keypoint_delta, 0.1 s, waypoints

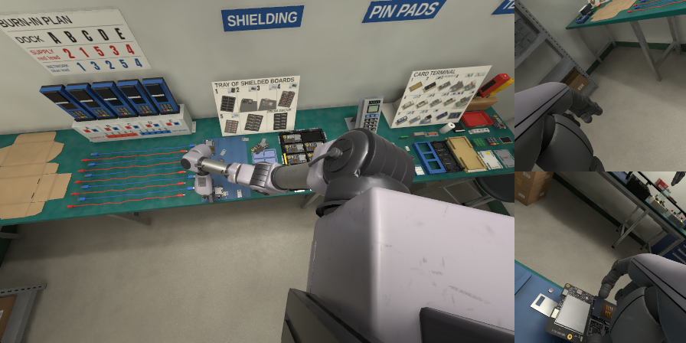R -220 866 276, -1 100 1, 0 1 -100, 25, tips 15 20 108, 24 76 110, 5 44 65, -12 41 58, -27 39 52. L -222 706 -375, 0 100 0, 97 0 -24, 96, tips 15 12 123, 26 -105 124, 5 -106 125, -16 -106 122, -40 -102 103. Base. Head -76 66. Camera 900, 0 91 41, 100 0 0

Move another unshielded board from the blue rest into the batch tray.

R549491510501500486501499515t501504499i500496499m500500501r500500500l500500500 L500500500 B500501500 E504500
